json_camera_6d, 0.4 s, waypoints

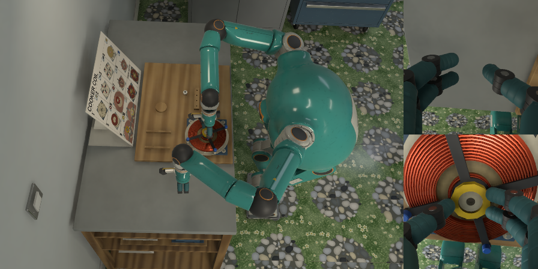R 24 -18 1737, -3 52 85, -15 -85 51, 33, tips 0 -26 145, 12 24 146, -12 24 146. L -71 184 1525, -4 51 86, -4 -86 51, 26, tips 0 22 145, 12 -21 146, -12 -21 146. Base. Camera 1552, 4 -51 -86
{"right": {"position": [0.024, -0.018, 1.737], "rotation": [-0.987, 0.115, -0.109, -0.155, -0.847, 0.508], "gripper": 0.033, "thumb": [0.000, -0.026, 0.145], "index": [0.012, 0.024, 0.146], "middle": [-0.012, 0.024, 0.146]}, "left": {"position": [-0.071, 0.184, 1.525], "rotation": [-0.999, 0.016, -0.052, -0.040, -0.861, 0.506], "gripper": 0.026, "thumb": [0.000, 0.022, 0.145], "index": [0.012, -0.021, 0.146], "middle": [-0.012, -0.021, 0.146]}, "base": [0.000, 0.000, 0.000]}

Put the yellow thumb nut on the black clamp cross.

{"right": {"position": [0.025, -0.015, 1.739], "rotation": [-0.869, 0.409, -0.277, -0.493, -0.753, 0.436], "gripper": 0.049, "thumb": [0.000, -0.033, 0.146], "index": [0.012, 0.033, 0.146], "middle": [-0.012, 0.033, 0.146]}, "left": {"position": [-0.071, 0.184, 1.525], "rotation": [-0.999, 0.016, -0.051, -0.040, -0.861, 0.506], "gripper": 0.025, "thumb": [0.000, 0.022, 0.145], "index": [0.012, -0.021, 0.146], "middle": [-0.012, -0.021, 0.146]}, "base": [0.000, 0.000, 0.000]}
